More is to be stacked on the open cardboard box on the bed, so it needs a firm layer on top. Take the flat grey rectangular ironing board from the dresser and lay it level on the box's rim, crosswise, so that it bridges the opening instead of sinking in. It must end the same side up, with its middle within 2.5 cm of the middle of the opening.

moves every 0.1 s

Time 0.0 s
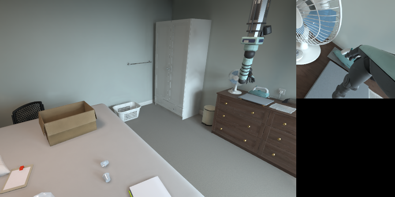C522 R881672834500600500582500557096t515488623i526605624m505606625r484606622l460602603e817646769

hold
B496501498
B485503494
B470507488
B457510482
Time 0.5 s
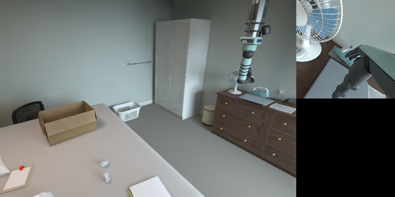C522 R875672829500600500584500555096t515488623i526605624m505606625r484606622l460602603e811646767

B449512478
B445513477
B445514477
B449512479
B457510482
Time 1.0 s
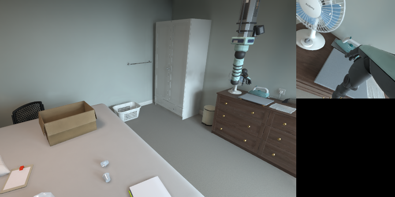C522 R856672813500600500588500548096t515488623i526605624m505606625r484606622l460602603e785646756

B469507487
B484504493
hold
hold
hold
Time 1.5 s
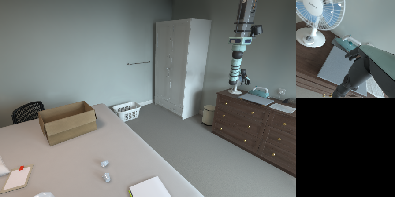C522 R850672809500600500589500546096t515488623i526605624m505606625r484606622l460602603e777646753

hold
hold
hold
R500505500e500505500
R500513500e500513500
R500521500e499520498
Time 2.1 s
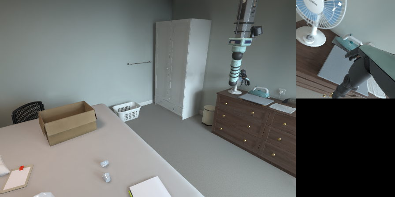C522 R850675809500600500589500546096t515488623i526605624m505606625r484606622l460602603e777648753

R500525500e497523495
R500526499e496523493
R500522499e498521497
R500519500e500520500
R500517501e502519503
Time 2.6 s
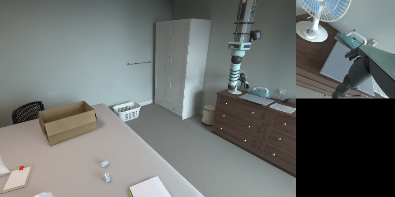C522 R850689809500600500589500546096t515488623i526605624m505606625r484606622l460602603e776660751

R500512500e505516508
hold
hold
hold
hold
hold
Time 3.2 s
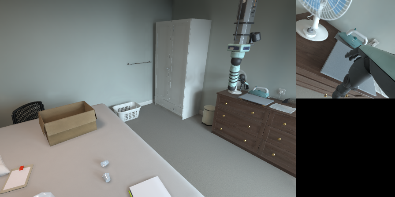C522 R850691809500600500589500546096t515488623i526605624m505606625r484606622l460602603e777664753

R503504492498503498500t500502501i500498501m500497500r500497500l500498501
R507509483495506496500t500506501i499494501m500494500r501494500l501496502
R510513475493508493500t500509501i499491501m500491500r501491500l501494503
R513514470492509491500t500510501i499490500m500490500r501490500l501494503
R513514466492509490500t500510500i499491500m500489500r501490500l501494503
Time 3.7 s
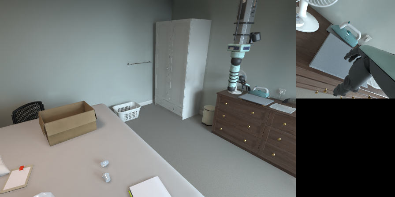C522 R854695798509599490593495536084t515497624i525595626m505597625r485596622l462596606e774666749

R514512466492509488500t500511500i499490500m500489500r501490500l502493503
R513511467493508486500t500511500i499490500m500489500r501490500l502492502
R512510470494507485500t500511500i499489500m500489500r501489500l502491501
R511510472495505484500t500511500i499490500m500489500r501489500l502490500
R511509475496504483500t500510500i499489500m500489500r501489500l502491500
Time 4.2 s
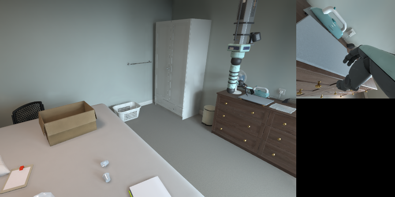C522 R862701780532592475594474524050t515514625i523579626m505579625r486580622l465582609e767669736

R508508478497502483500t500509500i500495500m500495500r501493500l502490500
R507507483499500483500t500502500i499494500m500495500r500495500l501495500
R504508488502497483500t500503500m500496500r500496500l501495500
R502510493503495483500i500498500m500499500l501497500
R498511497505494484500t500510498i500495499m500498499
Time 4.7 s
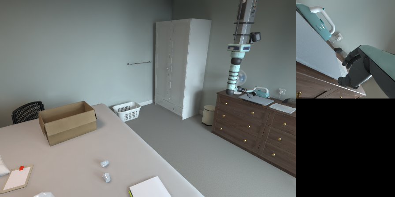C522 R867705772559577476580446525034t515522625i523570626m505571625r487570622l467572609e758669724

R495511501507492486500t500502500i500499500m500499500
R491512503508490488500t500504499i500497499m500498500
R488513505509489489500t500497500i500501500m500499500
R486513507510489491500t500498500
R483513508510489493500
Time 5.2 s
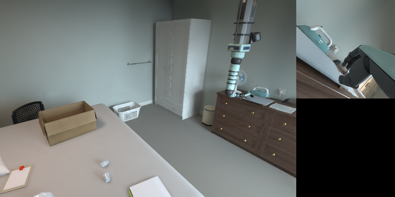C522 R862711775577563500561426528029t515525624i522568625m505569625r487570622l467571609e752668716

R481513508511488495500i500501500
R480513507511488496500
R481511505510490497500
R482508504509492498500
R485506503508493499500
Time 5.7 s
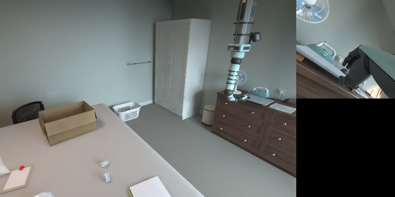C522 R852717779579555527550417523030t515524624i522569625m505569625r487570622l467571609e748667713

R489505502506495500500
R494503501503497500500
hold
hold
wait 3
R501500500
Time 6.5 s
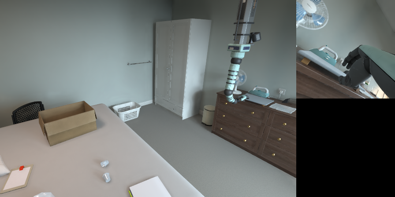C522 R848718780578553534549415521030t515524624i522569625m505569625r487570622l467571609e747667712

hold
R501500500
hold
hold
R509505503
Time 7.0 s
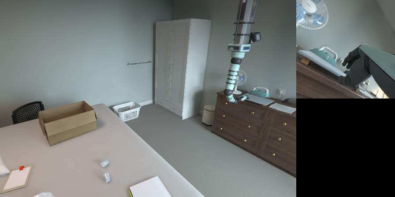C522 R849718780578553534549415521030t515524624i522569625m505569625r487570622l467571609e747667713

R519510507
R527511510
R528510510
R527508510
R524504510
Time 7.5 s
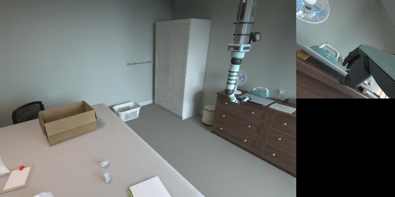C522 R862723785578553534548415521030t515524624i522569625m505569625r487570622l467571609e757669724

R520502509
R517501508
R516501508
R516501507
R515501506
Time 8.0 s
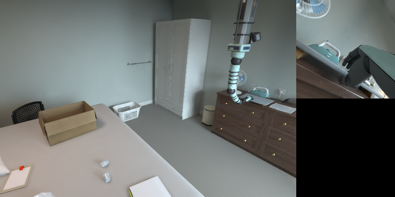C522 R872724789578553534548415521030t515524624i522569625m505569625r487570622l467571609e766669731

R513501506
R509503504
R506503503
R503502501
hold
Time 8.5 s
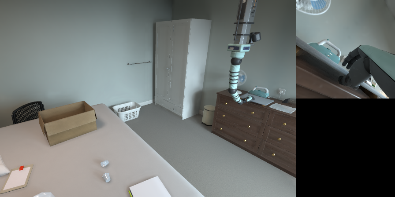C522 R877725791578553534548415521030t515524624i522569625m505569625r487570622l467571609e771668735

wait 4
Rt499500501
hold
Rt499499501
R500501500
hold
hold
Rt500501499i500497500m500497500r500496500l501497500
Ri500496500m500496500r500495500l501495500
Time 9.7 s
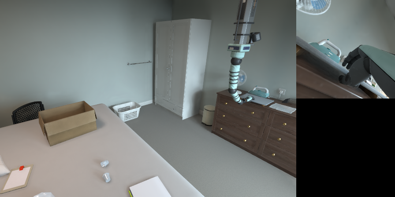C522 R876726791578553534549415521026t515526624i522568625m505567625r487568622l467569609e771668735

Rt500501500i500496500m500496500r500495500l501495500
Rt500499500i500496500m500496500r500495500l501495500
Ri500496500m500496500r500495500l501495500
Ri500496500m500501500r500495500l501495500
Rt501506499i500498499m500499499r500497500
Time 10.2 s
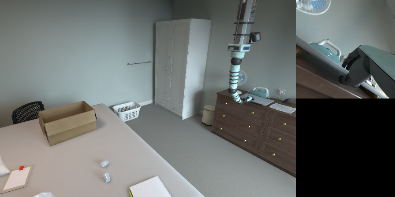C522 R877726791578553534548415521023t515525624i522563625m505564625r488561622l469562609e771668735

Rt502519495i499493497m500496498r500497499
Rt503530490i499487495m500493498r500495498
Rt503528489i499485494m500492497r501493497
R501496501t502524491i499485495m500490497
R502492501t502521492i499484494m500489496r501492497
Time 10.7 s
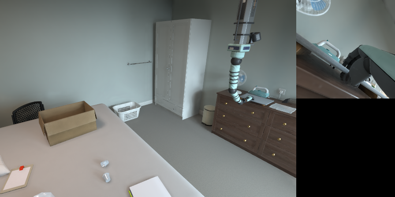C522 R877724791579551534547414521013t515535622i522562625m505564625r488561622l469560609e771668735

R503486502499499501500
R505479503498497500500
R507472505497495498500
R509466506496493496500t502522491i499484494m500491496l500498500
R511462507496492494500t502523491i499486495m500493497
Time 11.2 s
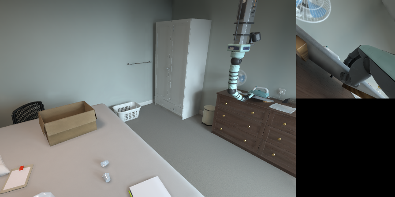C522 R880711794578549538540413529008t515535622i521558624m505558623r488557621l469559609e767669731

R513461508496491492500t502524491m500494498l500498500
R515463509496491491500i499485495m500494498l500498500
R516463510496492492500i499483494m500492497r500496499
R514462509497493494500t501520492i499482492
R509461506498495496500i498481492m500491496l500499500
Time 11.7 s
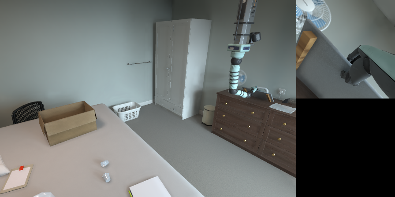C522 R888690799578542546524412541006t516539621i522560626m505559625r488557621l470557609e772669731

R504458503500497497500r500495498
R501455501m500491495r500494498l500497499
R498452499
R496448497
R493448494501500497500
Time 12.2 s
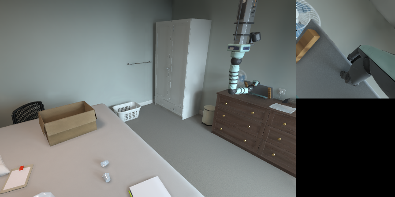C522 R886666798577543547523412542006t517538622i522560625m505558625r488556621l470557609e768669730

R491447493t499520492r500495498l500499500
R488447492
R486449490
R485450489
R484451489t498519493r500494497l501497499
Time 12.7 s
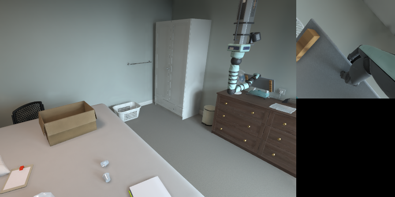C522 R879639793577543547523412542006t517538622i522560625m505558625r488556622l470557609e765669729

R484455489
R484460489
R486464489
R487468491
R489473492
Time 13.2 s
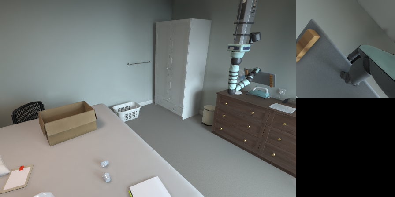C522 R871621787577542547523412542006t517537622i522560625m505557625r488555621l470556609e766669728

R491477493
R494484495
R497492498t497519493r500495498l501498500
hold
hold
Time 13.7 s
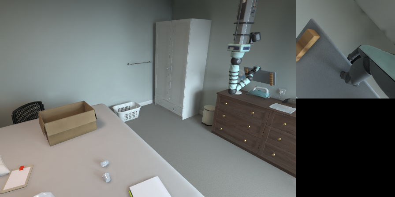C522 R869616786577542547522412542006t516537622i522559625m505557625r488556622l470557610e768669728

R500498500501500497500
Rt497519493l501498499
B499501502
B495502507
B488505514
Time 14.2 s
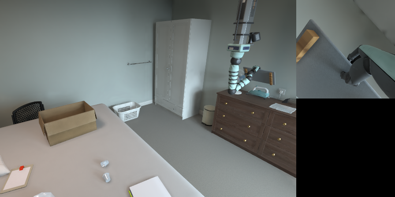C522 R866616787577541548521412542006t516537622i522559625m505557625r488556622l470557609e766669728

B481508521
Rt497518494i499482492l501497499 B474510528
B468512535
B463515541
B458517547
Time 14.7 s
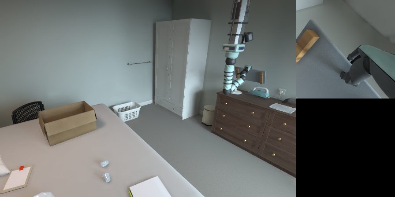C522 R844616797571542556516412544007t516537622i522559625m505557624r488555621l470557609e750669727

R500498500502500498500 B453518553
B448519558
B444520562
B441521566
B438522569
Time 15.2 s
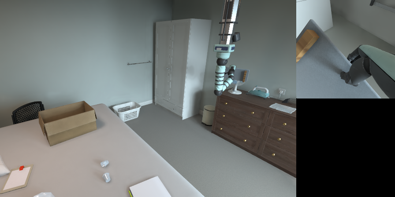C522 R790616809555541573505411546007t516537622i522559625m505557624r489555621l470557609e720669719

R500497500501500498500 B436523571
B434524573
R500498499 B433524574
R500498499501499498500 B433524574
B434523573
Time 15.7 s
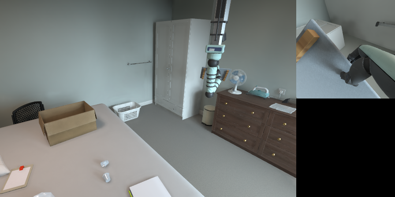C522 R727616806532541585491412546007t516537622i522559625m505557624r489555621l470557609e686669700

B435523572
B436523571
B438522568
B442521565
B446520561
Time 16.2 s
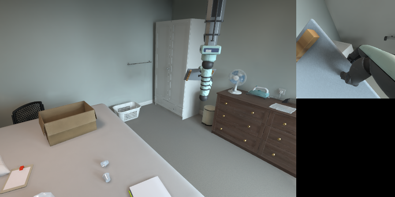C522 R673616787509541591479412542007t516536622i522559625m505557624r489555621l470557609e660669674

R501498500502500499500 B450519556
B454517551
R501498500502500499500 B459515546
B464514540
B471512533
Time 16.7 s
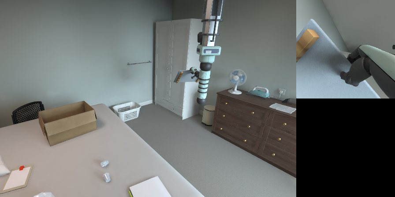C522 R639616766493542591472412538007t516536622i522559625m505557624r489555621l470557609e646669652

B477510526
B483507519
Rt496519493i499482491l502497499 B489504512
Rm500492494l502497499 B495502506
Rm500492495l502497499 B501503504
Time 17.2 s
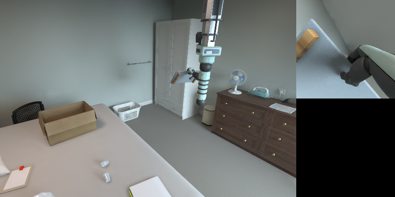C522 R630616759488542590469412537007t516536622i522559625m505557624r489555621l470557609e643669644

Ri499482492l502497499 B506507508
R499498500503500501500l502497499 B509513515
Rl502497499 B512520522
R499498500l502497499 B516525529
R499497501l502497499 B519530535
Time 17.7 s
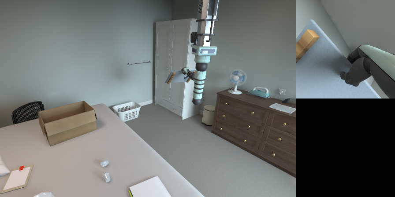C522 R610616764481541589468412534007t515536622i522559625m505557624r489555621l470556609e633669648

Rl502497499 B522535541
Rl502497499 B524540546
Rl502497499 B526545551
Rl502497499 B529549555
Rt497519494l502497499 B531552559
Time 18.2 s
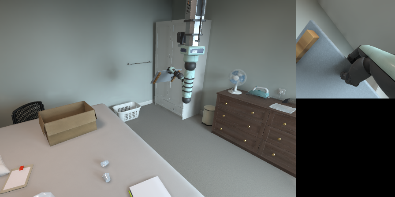C522 R567616768466541585462412528007t515536622i522559625m505557624r489555621l470556609e607669658

Rt497519493l502497499 B532554563
Rl502497499 B534557566
Rl502497499 B535559567
Rl502497499 B535561569
Rl502497499 B535562570
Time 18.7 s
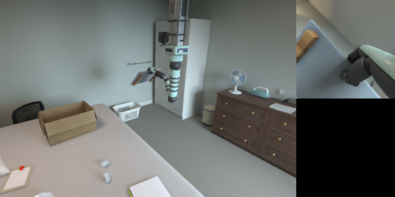C522 R502616760446541573457412517007t515536622i522559625m505557624r489555621l470556609e569669664

Rl502498499 B536561570
B536561569
B535560569
B534559567
B533556564
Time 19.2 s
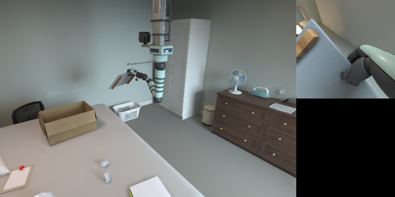C522 R434616730427541555454412504007t515536622i522559625m505557624r489555622l470557609e529669659

B532553561
B530551558
B528547554
B526543549
R501498501502500501500 B524538544
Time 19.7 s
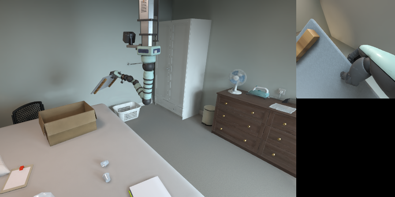C522 R391616698417541538454412494007t515536622i522559625m505557624r489555622l470557609e498669647

B521533539
B517528532
B510515526
R501498500 B503503520
B500498514
